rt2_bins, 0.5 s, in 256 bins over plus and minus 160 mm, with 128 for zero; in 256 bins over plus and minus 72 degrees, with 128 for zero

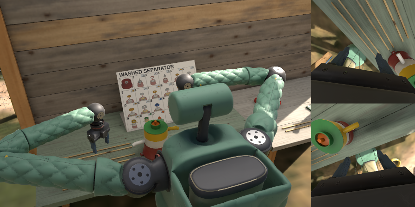R 517 -128 293, 1 0 -100, -17 -99 0, 80. L 501 328 230, 1 -1 -100, 61 -79 1, 79. Base. Camera -657 407 1199, 80 -26 -54, -32 -95 -2

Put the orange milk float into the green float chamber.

1 128 128 128 128 128 128 69 128 128 128 128 128 128 71 128 128 128
